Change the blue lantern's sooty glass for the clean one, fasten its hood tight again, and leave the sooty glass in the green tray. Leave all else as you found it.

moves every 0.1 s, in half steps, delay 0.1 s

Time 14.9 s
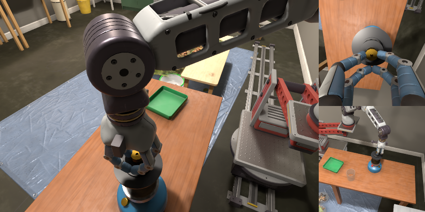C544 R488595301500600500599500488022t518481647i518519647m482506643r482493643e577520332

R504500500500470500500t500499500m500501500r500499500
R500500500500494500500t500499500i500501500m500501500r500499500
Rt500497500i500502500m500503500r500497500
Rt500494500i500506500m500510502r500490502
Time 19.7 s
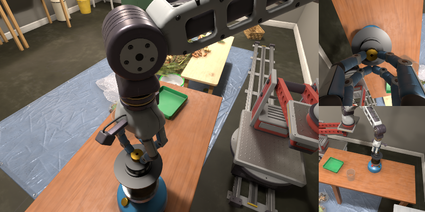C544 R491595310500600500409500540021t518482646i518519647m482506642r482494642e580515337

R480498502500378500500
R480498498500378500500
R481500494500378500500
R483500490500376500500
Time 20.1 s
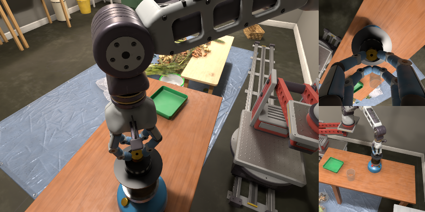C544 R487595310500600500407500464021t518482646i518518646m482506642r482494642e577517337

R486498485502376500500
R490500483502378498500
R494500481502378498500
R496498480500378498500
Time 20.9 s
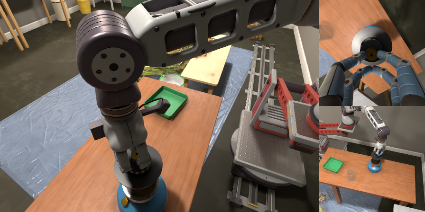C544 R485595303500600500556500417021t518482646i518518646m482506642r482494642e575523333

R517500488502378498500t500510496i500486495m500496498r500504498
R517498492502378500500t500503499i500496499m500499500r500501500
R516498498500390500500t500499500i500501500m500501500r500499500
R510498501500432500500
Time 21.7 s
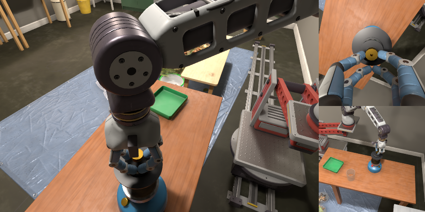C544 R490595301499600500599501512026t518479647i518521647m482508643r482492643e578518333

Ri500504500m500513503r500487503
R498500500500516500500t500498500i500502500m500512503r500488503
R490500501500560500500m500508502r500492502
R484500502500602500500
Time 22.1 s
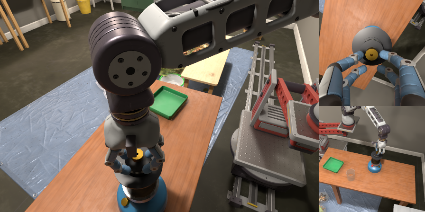C544 R489594301500600500600500493034t518475647i518525647m482522646r482478646e578519332

R483502506500620500500m500503501
R485502510500622500500
R485500514498622502500
R490500515498622502500
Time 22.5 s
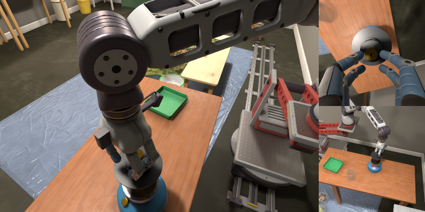C544 R486595303500600500567500426034t518475647i518525647m482524647r482477646e575522333

R494500519500622502500
R498502518500622500500
R502500518500622500500
R504498518500622502500
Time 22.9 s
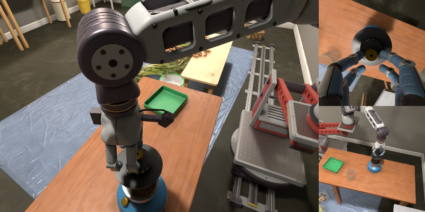C544 R485595306500600500483500401034t518475647i518525647m482524647r482477646e574522334

R510500517500624502500
R514502515498624502500
R515500510498622502500
R517500506498622500500
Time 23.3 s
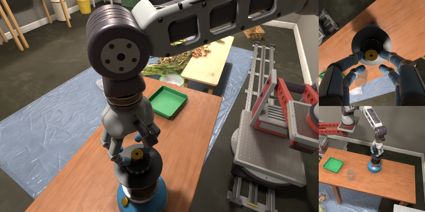C544 R487595310500600500412500452034t518475647i518525647m482524647r482477646e576519336

R518500502500622500500
R520500498500622500500
R519500494500622502500
R517498490500622502500
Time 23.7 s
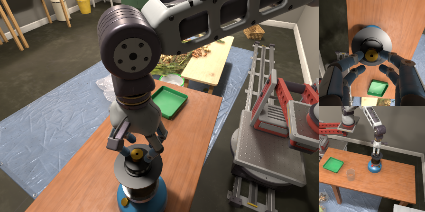C544 R491595310500600500408500539034t518475647i518525647m482524647r482477646e579515337

R515500486498622500500
R510502485498624500500
R506500483500624502500
R502500480500622502500
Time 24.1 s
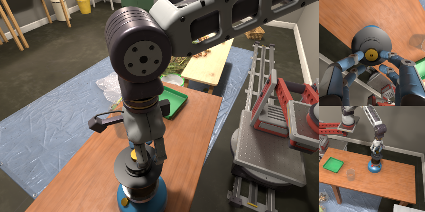C544 R493595307500600500484500599034t518475647i518525647m482524647r482477646e582513336

R498500480500622502500
R494500483500622500500t500503500i500497500m500497500r500501501
R490500483498622500500t500506500i500493500m500494500r500505501
R488500487498608502500t500509500i500490500m500491500r500509500
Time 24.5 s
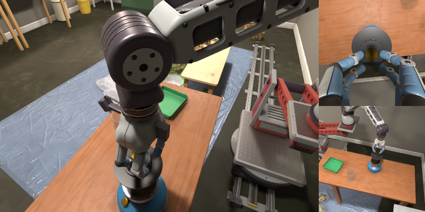C544 R492595303500600500567500574029t518478647i518523647m482522647r482477647e580515334

R493500495500564500500t500505500i500494500m500495500r500506500
R496500498500522500500t500501500i500499500m500495500r500506500
Rt500505498i500492497m500496498r500505498
Rt500510496i500485494m500489495r500511495
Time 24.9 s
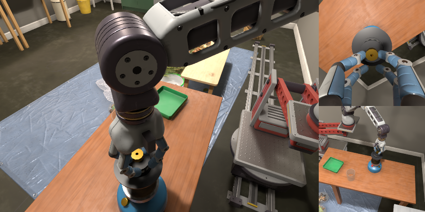C544 R491595302500600500585500552024t518480647i518521648m482516647r482484647e580516333

R502500502500484500500t500514494i500478491m500484492r500516492
R507500505500440500500m500487494r500513494
R512500513500398500500t500514495m500492497r500508497
R510498517502380500500i500479492
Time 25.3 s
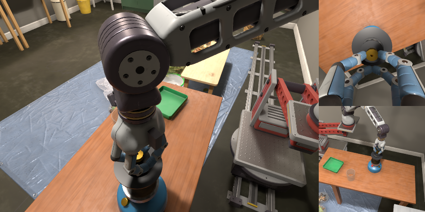C544 R492595303500600500567500574021t518482646i518519647m482506642r482494642e580516333

R506498517502378498500
R502500518500378498500
R498500520500378498500
R494500519500376500500
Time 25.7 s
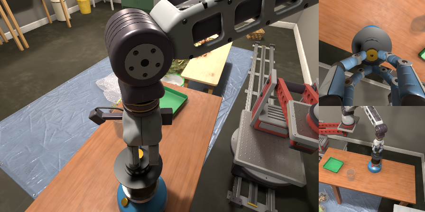C544 R493595307500600500473500596021t518482647i518519647m482506642r482494643e582513336

R490500515500376500500
R485498514502378500500
R483500510502378500500
R481500506500378498500
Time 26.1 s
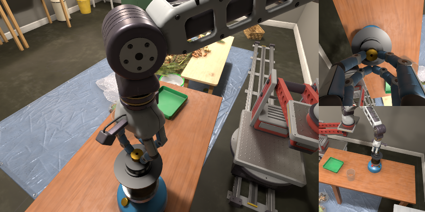C544 R491595310500600500408500539021t518482647i518519647m482506642r482494643e580514337

R480500502500378498500
R479500496500376500500
R481500492500376500500
R485500490502378500500
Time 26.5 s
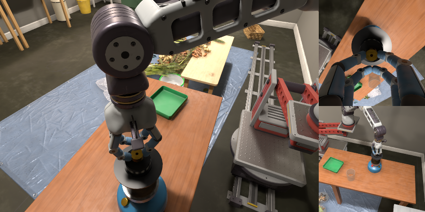C544 R487595310500600500413500451021t518482647i518518647m482506642r482494643e577519337

R486500485502378500500
R490500483500378498500
R494500481500378498500
R498500480500378500500
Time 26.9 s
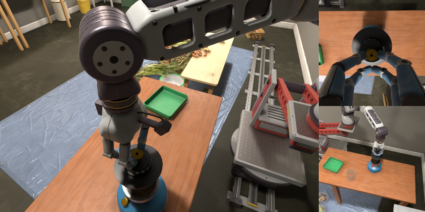C544 R484595307500600500483500401021t518482647i518518647m482506642r482494643e574522335

R502498480500376500500
R506498481500376500500
R510500483502378500500
R515500486502378498500
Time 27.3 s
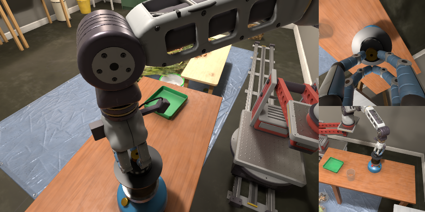C544 R485595303500600500558500419021t518482647i518518647m482506642r482494643e575522333

R517498490500378498500t500509496i500487495m500495498r500504498
R517498494500378498500t500502499i500497499m500499499r500501499
R516498498500392500500t500499500i500501500m500501500r500499500
R510500499500436500500
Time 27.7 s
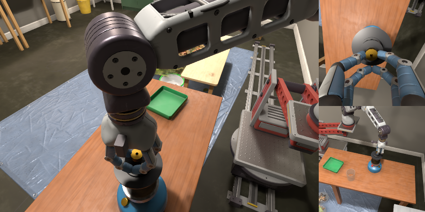C544 R489595301500600500600500494023t518481647i518519647m482507643r482493643e577520332

Rt500499500m500501500r500499500
R500500500t500499500i500501500m500501500r500499500
Rt500496500i500504500m500504500r500497500
Rt500494500i500507500m500511502r500488502
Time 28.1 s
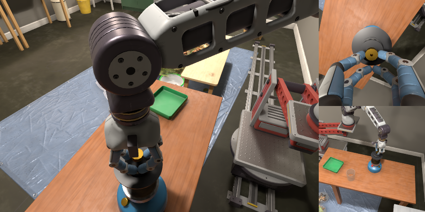C544 R490595301500600500599500512027t518478647i518521647m482509643r482492643e578518333

R496500500500518500500t500496500i500504500m500513503r500486503
R490500501500562500500t500499500m500511503r500488503
R484500502500598500500m500507502r500492502
R483502506500614500500i500499499m500504501
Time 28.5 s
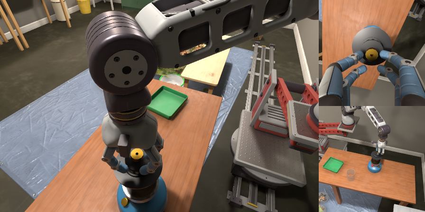C544 R488594301500600500598500482035t518475647i518525647m482521646r482479646e577519332

R485502510500616502500m500503501
R487500514500616502500
R490500515500616500500
R492500517498616500500
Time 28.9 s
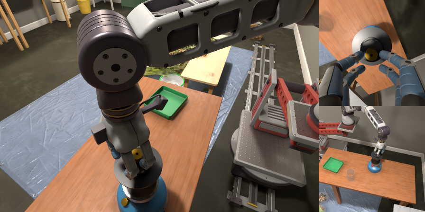C544 R485595304500600500543500409033t518475647i518524646m482524647r482476646e574523333

R498500516500616502500
R502498518500616502500
R504500518500616500500
R508500517498616500500
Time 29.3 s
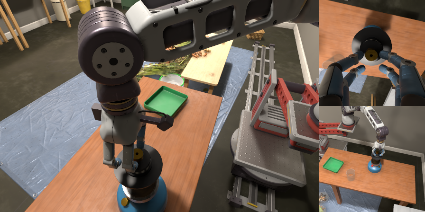C544 R485594307500600500470500405033t518475647i518524646m482524647r482476646e575522335

R512502513500616502500
R513498511500616502500
R515500508500616500500
R517500506498616500500
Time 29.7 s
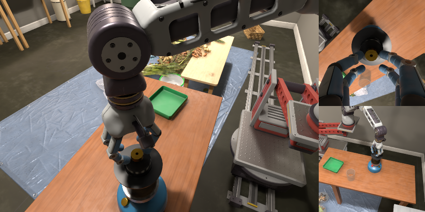C544 R488595310500600500405501470033t518475647i518524646m482524647r482476646e577518337

R518500500500616502500
R520500496500616502500
R517502492500616502500
R515498490498616502500
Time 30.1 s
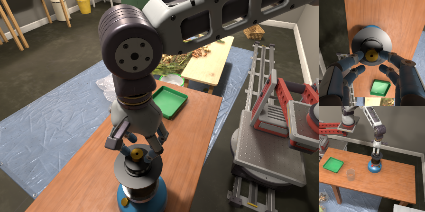C544 R491595310500600500410500543033t518475647i518524646m482524647r482476646e580515337

R513500486498616500500
R508500485500616500500
R506500483500616500500
R502500482500616502500
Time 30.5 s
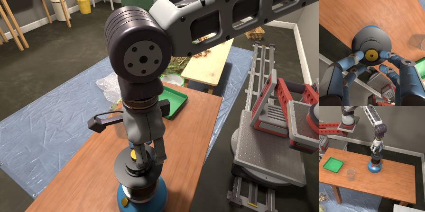C544 R493595307500600500473500596033t518475647i518524646m482524647r482476646e581513336

R498500482500618502500t500504500i500498501m500497500r500502501
R494500483498618500500t500507500i500494501m500493500r500506501
R494500487498598500500i500491500r500509500
R495500493500554500500t500506500i500494500m500494500r500506500
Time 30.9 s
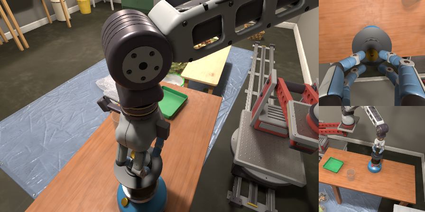C544 R493595303500600499560500580024t518481647i518520647m482519647r482481647e581515334

Rt500501499i500499499m500494499r500506499
R500500500500502500500t500505498i500492497m500495498r500506498
Rt500510496i500485494m500489495r500512495
R502500504500482500500t500514495i500479492m500485493r500516493
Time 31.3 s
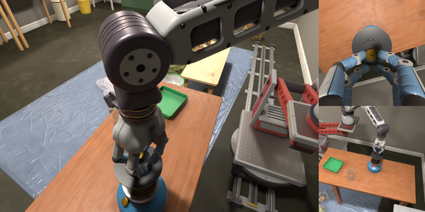C544 R492595303500600500566500575022t518481647i518520647m482514646r482487646e580515334

R505500509500438500500r500512494
R506498515500402500500t500514495m500492497
R504498518500386500500r500507497
R500498518502384500500
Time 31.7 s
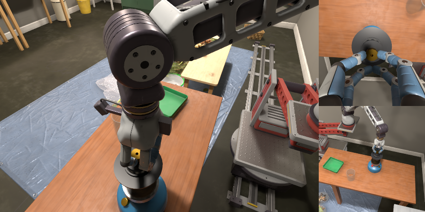C544 R493595305500600500521500598020t518482647i518519646m482506642r482495642e581514335

R498498518502384500500
R494498517500384498500
R490498515500384498500
R485500514500384500500
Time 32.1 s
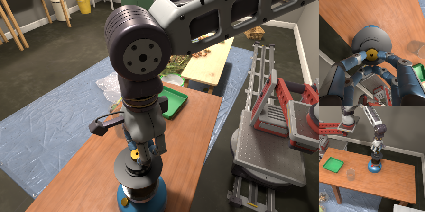C544 R493595309501600500441501580020t518482647i518518647m482506643r482494643e581513336

R483500510500384500500
R483498506502384500500
R482498502502384500500
R482500498500382500500
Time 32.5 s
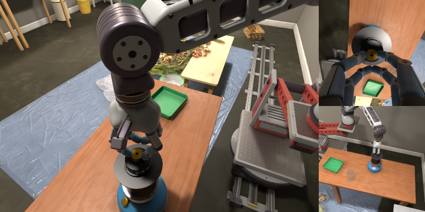C544 R489594310500600500400500508020t518482647i518518647m482506643r482494643e579515337

R481500494500382498500
R483500490500384498500
R486500487500384500500
R490500485500384500500
